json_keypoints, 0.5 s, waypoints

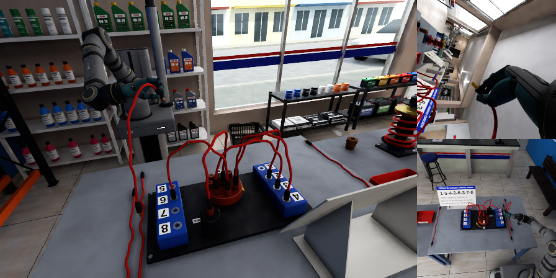R 535 139 370, 74 66 -14, -51 69 51, 10, tips 13 27 104, 18 50 105, 4 49 105. Base. Camera 1151 152 531, -86 18 -48, 24 97 -5
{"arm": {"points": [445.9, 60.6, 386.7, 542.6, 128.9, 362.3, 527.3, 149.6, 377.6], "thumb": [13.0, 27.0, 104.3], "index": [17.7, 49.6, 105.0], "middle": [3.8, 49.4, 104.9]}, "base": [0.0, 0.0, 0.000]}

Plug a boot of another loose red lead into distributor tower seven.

{"arm": {"points": [439.3, 143.6, 351.7, 554.5, 172.1, 331.3, 550.4, 188.9, 341.3], "thumb": [13.2, 50.3, 95.1], "index": [16.8, 34.3, 98.3], "middle": [4.2, 41.7, 101.2]}, "base": [-1.1, -0.5, 0.000]}
